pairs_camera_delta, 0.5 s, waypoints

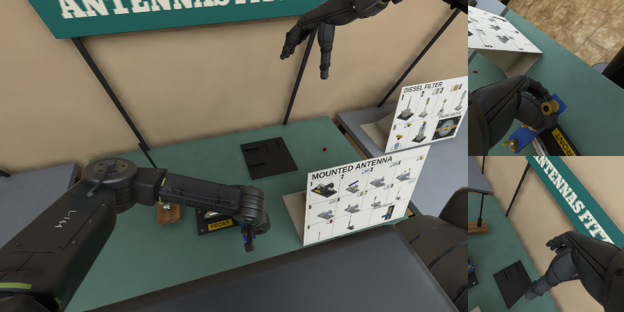R 140 -187 363, -1 58 82, -63 -64 45, 81, tips 13 -10 103, 18 89 104, 3 90 105, -11 90 102, -24 88 86. L 49 235 565, -42 58 70, -89 -12 -44, 29, tips 12 -18 104, 20 -60 105, 5 -60 105, -8 -34 55, -18 -33 50. Base. Head -14 55. Camera 709, 0 -57 -82

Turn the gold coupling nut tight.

R: position x=+0 y=+0 z=+0 thumb thumb_x=+0 thumb_y=+0 thumb_z=+0 | L: position x=-2 y=-2 z=+2 rotation rx=+0.3 ry=-42.2 rz=-60.7 grip=+1 thumb thumb_x=+0 thumb_y=+0 thumb_z=+0 index index_x=+0 index_y=+0 index_z=+0 middle middle_x=+0 middle_y=+1 middle_z=+0 ring ring_x=+0 ring_y=+0 ring_z=+0 little little_x=+0 little_y=+0 little_z=+0
